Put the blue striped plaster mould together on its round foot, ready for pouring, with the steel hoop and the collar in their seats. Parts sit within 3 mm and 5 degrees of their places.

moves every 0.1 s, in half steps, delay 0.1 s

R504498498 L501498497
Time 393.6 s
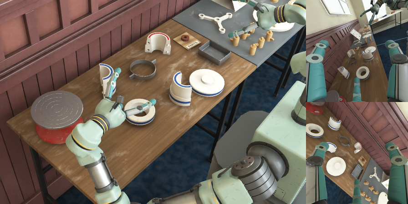C547 R590713562424550542540484590142t500418647i571541647m429541647e698712550 L492722466550507586587490451142t500582647i571459647m429459647e499767380

B502501504
B506505516
R499498498 L499498498 B511510532
B516514547
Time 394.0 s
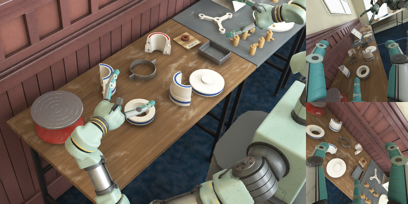C547 R582713561422550538536485592142t500418647i571541647m429541647e689712553 L488721460546507589589490455142t500582647i571459647m429459647e498766374

B520518558
B523521566
B525522571
B525522572
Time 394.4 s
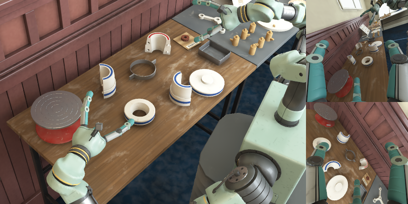C547 R544714550417550523518484597142t500418647i571541647m429541647e652712563 L470722433528507596596489473142t500582647i571459647m429459647e497766351

B524521569
B521519561
B517516551
B513512538
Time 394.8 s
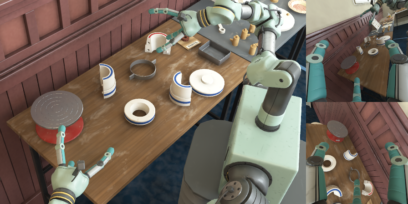C547 R510713533414550508500484599142t500418647i571541647m429541647e614712566 L459722404510507599599489491142t500582647i571459647m429459647e501767329

B508507522
hold
hold
hold
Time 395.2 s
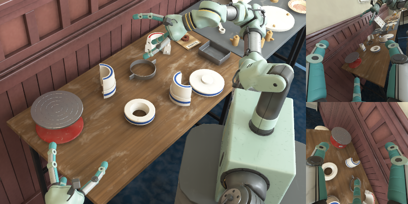C547 R504713528414550504496484599142t500418647i571541647m429541647e606713565 L458722398506507600599490494142t500582647i571459647m429459647e503767324

hold
hold
hold
hold
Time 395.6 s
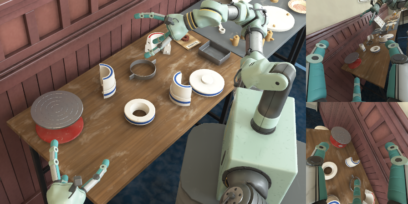C547 R504714529414550504496484599142t500418647i571541647m429541647e606712565 L458722398506507600599490494142t500582647i571459647m429459647e503766324

hold
hold
hold
hold
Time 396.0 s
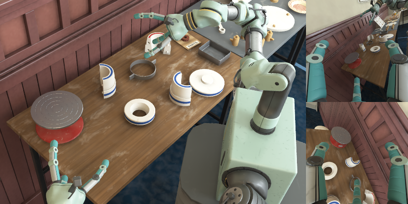C547 R504713529413550504496484599142t500418647i571541647m429541647e606712565 L458722398506507600599490494142t500582647i571459647m429459647e503766324

hold
R488514512492508493500t500507500i494497500m506497500
R472532529482518484500t500512500i490494500m510494500
R447558552468532475500t500511500i490494500m510494500
R428578567460544468500t500509499i491495499m509495499
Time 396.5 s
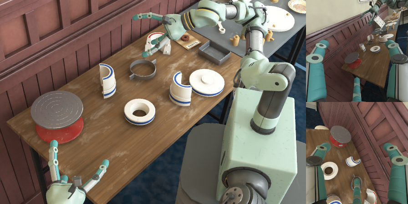C547 R501717532417555506501491600130t500427647i563536647m437536647e606704564 L458722398506507600599490494142t500582647i571459647m429459647e503766324

R414594576456556463500t500506500i491495500m509495500
R411602578455566461500t500505500i490495500m510495500
R413610574458576462500t500506500i490494500m510494500
R417616568461582463500t500507500i490494500m510494500e336448463
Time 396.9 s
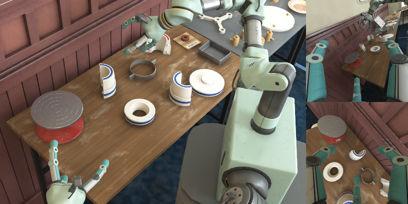C547 R487734545435575515536513593108t500435647i552530647m448530647e589685559 L458722398506507600599490495142t500582647i571459647m429459647e503766324

R425622557468590464500t500508500i492495500m508495500e325476457
R434624547474594468500t500508500i496498500m504498500
R444622536483592473500t500508500i497498500m503498500
R452616529489584477500t500504500i499500500m501500500
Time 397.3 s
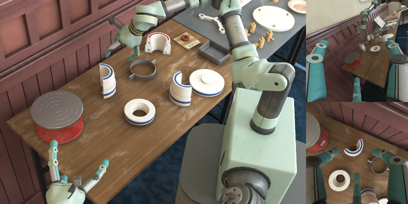C547 R474756556464590526581516557088t500445647i544525647m456525647e559682551 L458722398506507600599490495142t500582647i571459647m429459647e503767324

R468594517495560485500t500505500i488493498m512493498
R485570510498534492500t500501500i499499500m501499500
R497538504501514497500t500506499i493496499m507496499
Rt500502500i505503501m495503501
